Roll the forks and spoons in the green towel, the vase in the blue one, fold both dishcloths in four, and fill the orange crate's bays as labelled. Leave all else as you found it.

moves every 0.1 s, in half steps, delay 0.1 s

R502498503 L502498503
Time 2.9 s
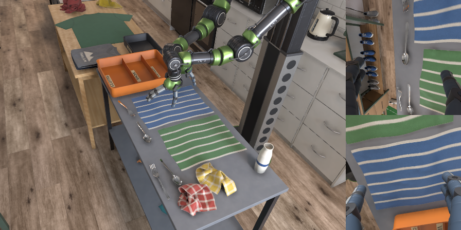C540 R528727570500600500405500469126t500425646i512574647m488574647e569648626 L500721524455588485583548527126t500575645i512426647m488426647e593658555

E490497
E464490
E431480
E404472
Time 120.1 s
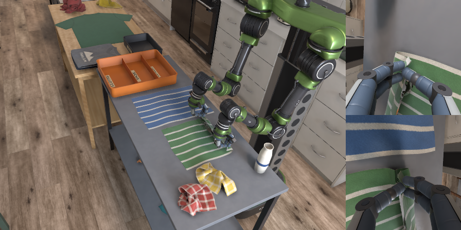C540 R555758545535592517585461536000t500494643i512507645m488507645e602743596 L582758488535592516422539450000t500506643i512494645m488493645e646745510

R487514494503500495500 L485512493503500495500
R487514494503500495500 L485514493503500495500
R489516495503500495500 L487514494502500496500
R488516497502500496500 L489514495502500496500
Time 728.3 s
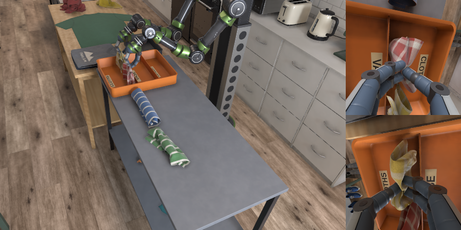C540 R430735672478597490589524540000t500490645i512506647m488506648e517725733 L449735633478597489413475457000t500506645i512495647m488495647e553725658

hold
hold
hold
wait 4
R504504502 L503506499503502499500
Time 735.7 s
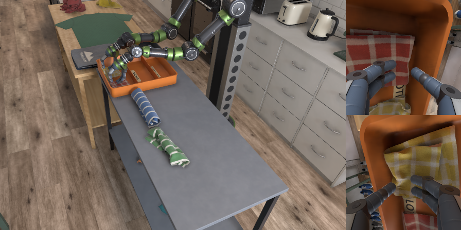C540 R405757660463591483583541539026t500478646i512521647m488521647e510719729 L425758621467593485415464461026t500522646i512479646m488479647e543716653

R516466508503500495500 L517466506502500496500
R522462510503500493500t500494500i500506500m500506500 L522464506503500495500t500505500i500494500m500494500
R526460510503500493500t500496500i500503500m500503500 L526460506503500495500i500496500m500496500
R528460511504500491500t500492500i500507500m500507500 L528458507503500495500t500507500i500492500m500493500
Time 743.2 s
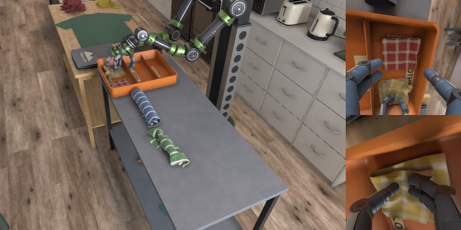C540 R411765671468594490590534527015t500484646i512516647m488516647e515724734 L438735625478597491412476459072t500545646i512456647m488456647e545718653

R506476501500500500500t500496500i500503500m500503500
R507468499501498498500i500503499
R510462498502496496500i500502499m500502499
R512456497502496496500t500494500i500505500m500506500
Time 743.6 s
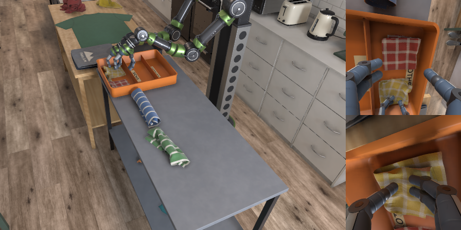C540 R412762671468594490590534526019t500482646i512518647m488518647e515724734 L438735625478597491412476459072t500545646i512456647m488456647e545718653

R516452499502496496500t500496500i500503500m500504500
R516450499503496495500t500491500i500508500m500509500
R516450499503496495500t500497500i500503500m500503500
R516450499501494494500t500491500i500510500m500509500
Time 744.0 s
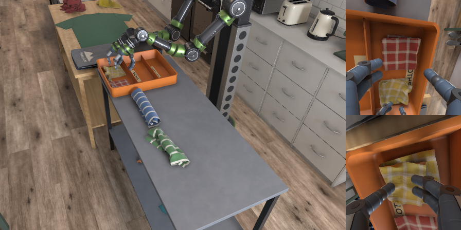C540 R415754671470595491591531529030t500476646i512522647m488523647e515724733 L438735625478597491412476459072t500545646i512456647m488456647e545718653

R517450497501494494500t500497500i500504500m500503500
R516450499t500490500i500511500m500511500
R517450497503496495500t500497500i500503500m500503500
R518452500503496495500t500490500i500510500m500510500
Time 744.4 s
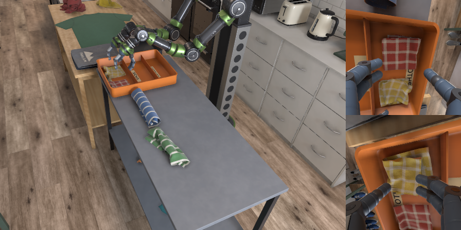C540 R417745671474596491591528532045t500469646i512530647m488530647e513722732 L438735625478597491412476459072t500545646i512456647m488456647e545718653

R516454499503494495500t500492500i500508500m500508500
R512466499
hold
hold
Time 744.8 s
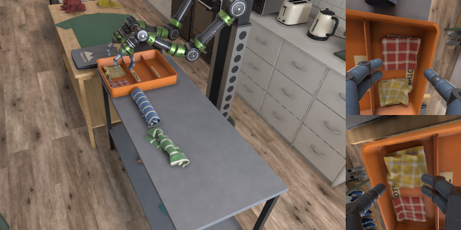C540 R420738670477597491590525535063t500459646i512539647m488539647e512721730 L438735625478597491412476459072t500545646i512456647m488456647e545718653

hold
hold
R500498504 B500501500
R498498508 B500504500
R496498513 B500507500
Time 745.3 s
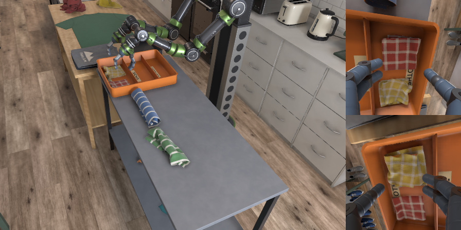C540 R420737670477597491590524535065t500458646i512541647m488540647e512721730 L438735625478597490412476459072t500545646i512456647m488456647e545718653

R495498515 B500509500
R493498519 B500510500
R492498527 B500512500
R489500532 B500513500
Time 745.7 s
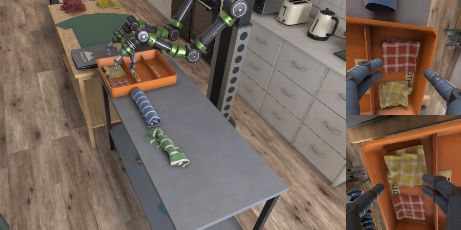C540 R420737669477597491590524535065t500458646i512541647m488540647e513721728 L440735622478597490412476459072t500545646i512456647m488456647e546718650

R486500533 B500514500
R486498533 B500515500
R486496533 B500516500
R487496532 B500515500
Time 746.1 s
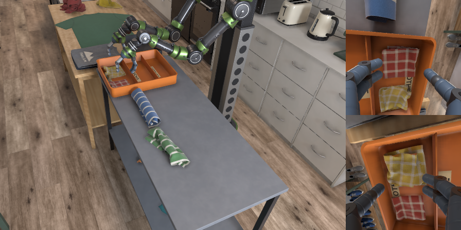C540 R420737670477597491590524535065t500458646i512541647m488540647e515722725 L442735616478597490412476459072t500545646i512456647m488456647e549718644

R487498532 B500514500
R487500532 B500513501
R489500528 B500511500
R491498524 B500509500
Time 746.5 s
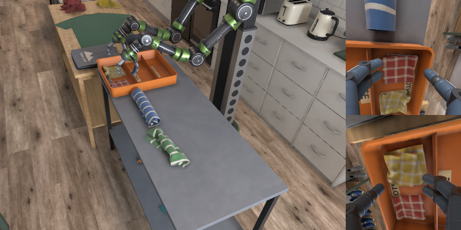C540 R420737669477597491590524535065t500458646i512541647m488540647e517722722 L445735610478597491412476459072t500545646i512456647m488456647e552718638

R492498521 B500508500
R495498515 B500506500
hold
hold
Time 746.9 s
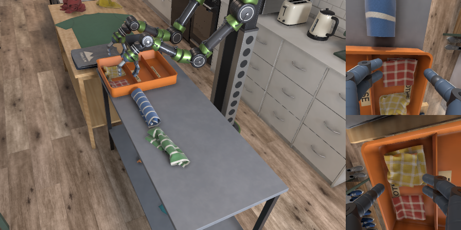C540 R420737670477597491590524535065t500458646i512541647m488540647e518722720 L447735607478597491412476459072t500545646i512456647m488456647e553718635

hold
R501512489502500496500t500503500i500497500m500497500
R500526473504500491500t500505499m500496499
R501536461505500489500t500503500i500497500m500497500
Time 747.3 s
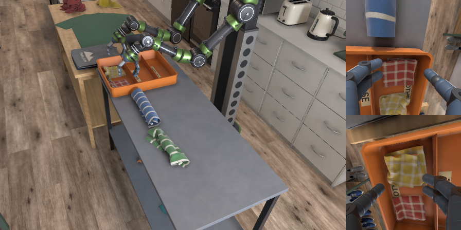C540 R420738670478597491590524535065t500459646i512540647m488540647e517722720 L447735607478597490412476459072t500545646i512456647m488456647e553718635

R500536458503500488500t500503500i500498500m500498500
R501538461504500487500t500510499i500492499m500492499
R500536462504500487500t500505500i500495500m500495500
R500538462504500487500t500505500i500495500m500495500
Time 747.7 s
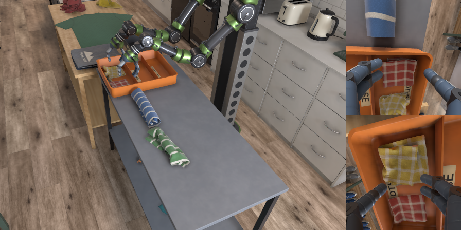C540 R420745663485599494592516536055t500464645i512536647m488536647e514719716 L447735607478597491412476459072t500545646i512456647m488456647e553718635

R500538462505500489500t500504500i500495500m500496500
R499536464505500489500t500505500i500495500m500495500
R499536466505500489500t500505500i500495500m500495500
R498534472503500490500i500495500m500495500
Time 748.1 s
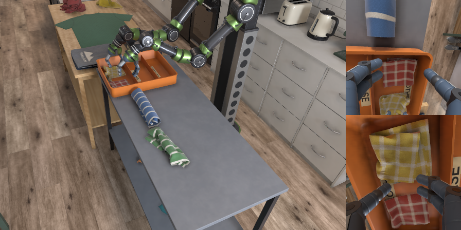C540 R419752656493600498593507536042t500471645i512530646m488530646e511714711 L447735607478597490412476459072t500545646i512456647m488456647e553718635

R498532477503500490500t500502500i500498500m500498500
R497530483503500490500t500509498i500493499m500493499
R496528485504500491500t500501500i500499500m500499500
R495530487503500493500t500506499i500495499m500495499
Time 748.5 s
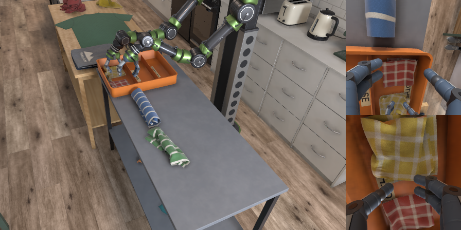C540 R419758651500600500593500536033t500476645i512525646m488525646e507708707 L447735607478597490412476459072t500545646i512456647m488456647e553718635

R494528488503502493500t500498501i500499500m500500501
R496518494t500505499i500496499m500496499
Rt500497501i500500501m500501501
Ri500501501
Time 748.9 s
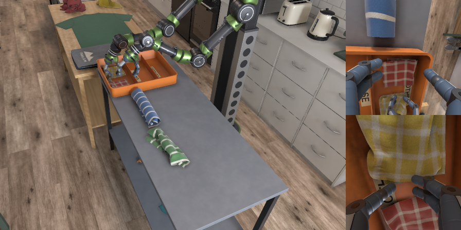C540 R417763649505600502593495536026t500479645i512522646m488522646e503702704 L447735607478597491412476459072t500545646i512456647m488456647e553718635

hold
hold
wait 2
R502502501
R503506499
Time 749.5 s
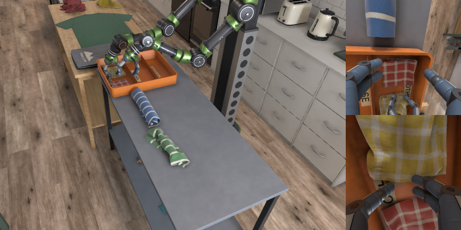C540 R417764649505600502593495535029t500476646i512522647m488523647e503702704 L447735607478597491412476459072t500545646i512456647m488456647e553718635

R504508500
R504508500
R504508502
R502508501
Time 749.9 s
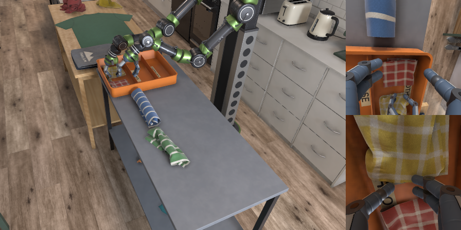C540 R417765649505600502593495535029t500476646i512522647m488523647e503701704 L447735607478597491412476459072t500545646i512456647m488456647e553718635

R502508501501500498500
R502508501
R504506502
hold
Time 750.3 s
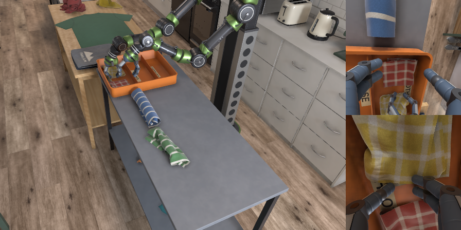C540 R417767649505600502593494535029t500477645i512522647m488523647e502700703 L447735607478597490412476459072t500545646i512456647m488456647e553718635

R505506503
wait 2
Rt500497501i500502500m500501500
R507506503498500499500t500494501i500504500m500503500
R509506504
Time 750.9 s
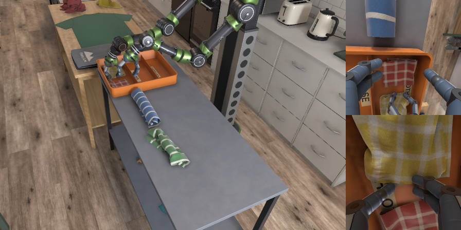C540 R417767649505600502593495535029t500477645i512523647m488523647e502700703 L447735607478597491412476459072t500545646i512456647m488456647e553718635

R511506505t500492501i500505500m500503500
R509506504500498500500t500492501i500505500m500503500
R509506504t500491501i500506500m500504500
R509506504t500491501
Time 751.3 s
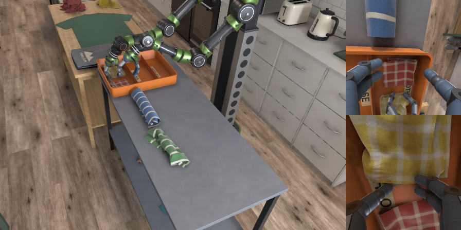C540 R418767649504600501593496536038t500472645i512528647m488527647e503702704 L447735607478597490412476459072t500545646i512456647m488456647e553718635

R509506504t500491501i500505500m500503500
R509506504t500492501
R507506503500500500500i500501500
R507506503i500499500
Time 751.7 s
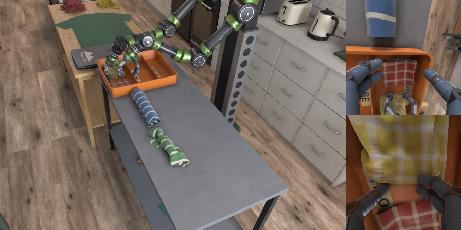C540 R419767649504600501593496536048t500467645i512533647m488530647e504704705 L447735607478597490412476459072t500545646i512456647m488456647e553718635

Rt500498500i500499500m500498499
Rt500506499i500496500m500494499
Rt500513498i500492499m500490498
Rt500516496i500489497m500489497
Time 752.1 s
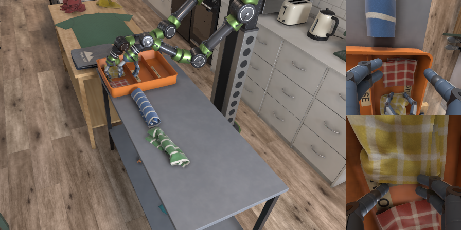C540 R419767649503600501593497536044t500468645i512531647m488527646e505705705 L447735607478597491412476459072t500545646i512456647m488456647e553718635

Rt500511497i500491498m500492498
Rt500505500i500495500m500496500
Rt500499502i500499501m500499501
hold
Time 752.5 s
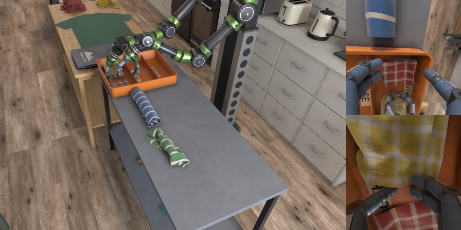C540 R419767650504600501593496536022t500481643i512522645m488518645e505705705 L447735607478597491412476459072t500545646i512456647m488456647e553718635

Rt500497501m500501501
Rt500497501i500501501
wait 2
R504500502
Rt500497502m500501501
Ri500502501
R503500504t500498501i500501501
R503500504m500499500
Rt500499500
hold
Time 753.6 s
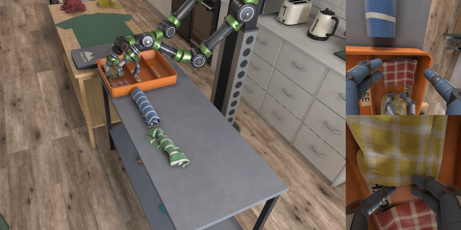C540 R419767650504600501593496536026t500478645i512523646m488519647e505705705 L447735607478597491412476459072t500545646i512456647m488456647e553718635

hold
Rt500498501m500501500
Rt500495501i500504500m500505500
Rt500490501i500508500m500511500
Rt500489500i500509500m500512500
Rt500490500i500508500
R502502501t500492500
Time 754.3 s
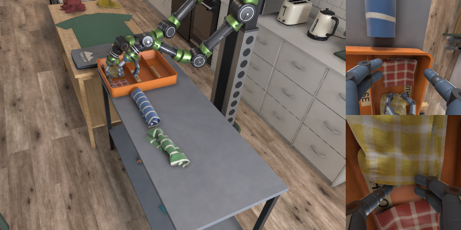C540 R419767650504600501593496536040t500471645i512529646m488528647e505705705 L447735607478597491412476459072t500545646i512456647m488456647e553718635

Ri500502500
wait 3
Rt500498501
hold
Rt500497501i500501500m500501500
R505502503
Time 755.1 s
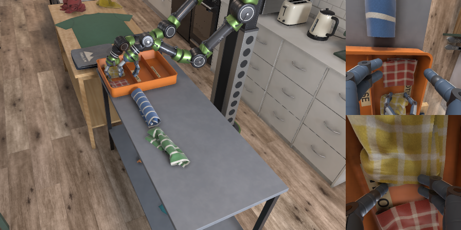C540 R419767650504600501593496536051t500465645i512533646m488532647e505705705 L447735607478597491412476459072t500545646i512456647m488456647e553718635

R507502503t500495501i500503500m500503500
R509502504
R509502504t500494500i500504500m500504500
R509502504
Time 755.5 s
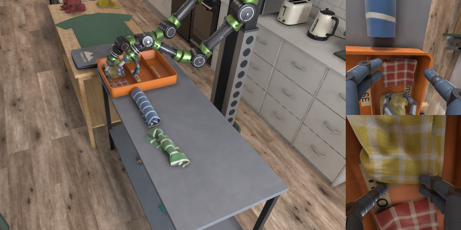C540 R420767650503600501593496536056t500462646i512535646m488535647e505706705 L447735607478597491412476459072t500545646i512456647m488456647e553718635

R509502504500500500500t500493500i500504500m500504500
R509502504
Rt500493500i500505500m500505500
R507502503
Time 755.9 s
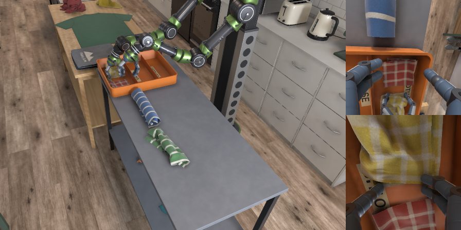C540 R421767650503600501593497536064t500457646i512538646m488538647e507707706 L447735607478597491412476459072t500545646i512456647m488456647e553718635

R507500503t500495499i500504500m500504500
R505496503m500502500
R504492500t500498500
R504486495t500500501
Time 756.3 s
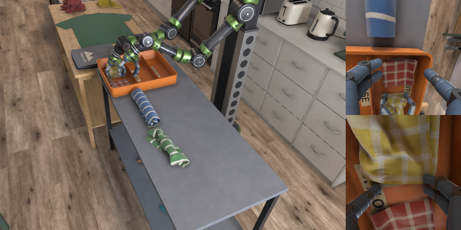C540 R422767651503600501593497536073t500452645i512542646m488542647e507708706 L447735607478597491412476459072t500545646i512456647m488456647e553718635

R506482492t500504500i500497500m500497500
R509482491t500512500i500491500m500492500
R509482491t500519498i500486499m500486499
R507482490t500501500i500503500m500503500
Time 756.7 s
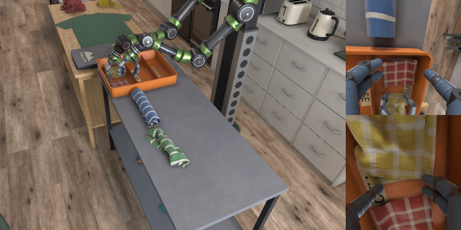C540 R422764649503600501593496536062t500459645i512537646m488538647e508708706 L447735607478597491412476459072t500545646i512456647m488456647e553718635

R506476496498502504500t500494500
R509464509497502510500
R511452523495502515500
R512444530494502517500
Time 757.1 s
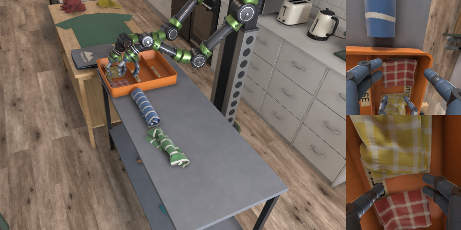C540 R423759649500600500594500535067t500457645i512541646m488541647e509709706 L447735607478597491412476459072t500545646i512456647m488456647e553718635

R511442532494502517500
R511444532494504517500
R512444530493504519500
R512444530493504519500
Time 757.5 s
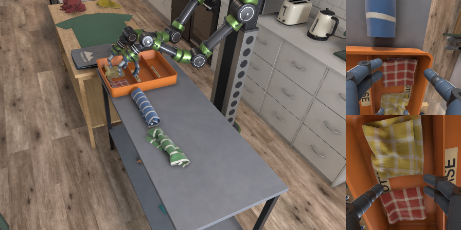C540 R425749654489599496593512533069t500457645i512542646m488542647e515717711 L447735607478597491412476459072t500545646i512456647m488456647e553718635

R510452525495502515500
R507470517
hold
hold
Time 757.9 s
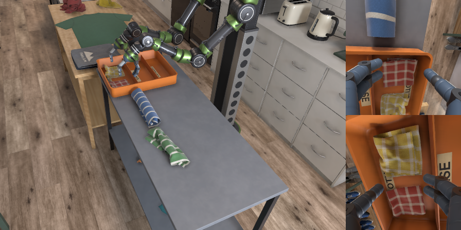C540 R426742658481598493593521532069t500457645i512542646m488542647e519721715 L447735607478597491412476459072t500545646i512456647m488456647e553718635

hold
hold
R493502505499500502500t500508500i500492500m500492500
R485504508498502504500t500512500i500488500m500488500
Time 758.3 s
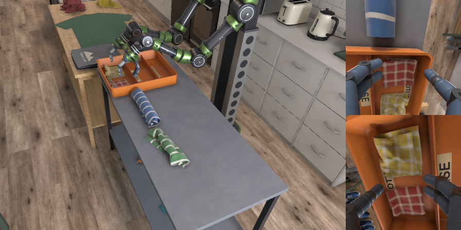C540 R426742658481598493593521532068t500457645i512542646m488542647e519721715 L447735607478597491412476459072t500545646i512456647m488456647e553718635

R479508512t500512500i500488500m500488500
R478508514498502504500t500512500i500488500m500488500
R478508514500502504500t500512500i500488500m500488500
R478508514500504504500t500512500i500488500m500488500
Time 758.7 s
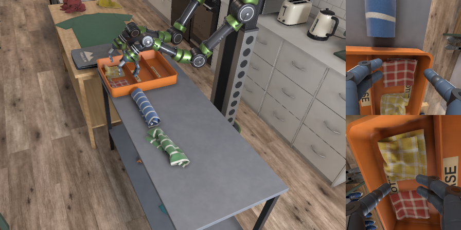C540 R422744660479597493592523531040t500471645i512528646m488528647e518721715 L447735607478597491412476459072t500545646i512456647m488456647e553718635

R478508514t500501500i500499500m500498500
R478508514498502504500t500508497i500494498m500493498
R478508514498502504500t500502500i500498500m500498500
R478506514497502505500t500509498i500493499m500493498
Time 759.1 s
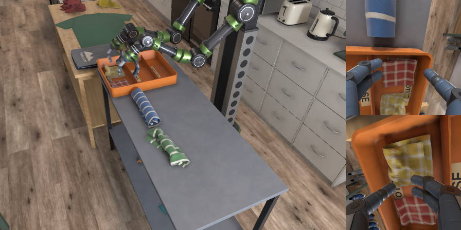C540 R417746663476597493592525529023t500480644i512520646m488520646e517721716 L447735607478597491412476459072t500545646i512456647m488456647e553718635

R479508512t500513496i500489497m500489497
R479508512498502504500t500499500i500501500m500500501
R479506512500504504500t500504499i500496499m500496499
R476506513500504504500t500493503i500504502m500504502
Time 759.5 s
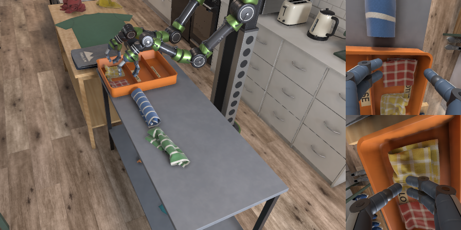C540 R413747665474596492592527528010t500487643i512514645m488514645e516720717 L447735607478597490412476459072t500545646i512456647m488456647e553718635

R478506514498502504500t500503500i500497500m500497499
R478508514497502505500t500509497i500492498m500492498
R478508514t500497502i500501501m500502501
R479508512500502504500i500504502
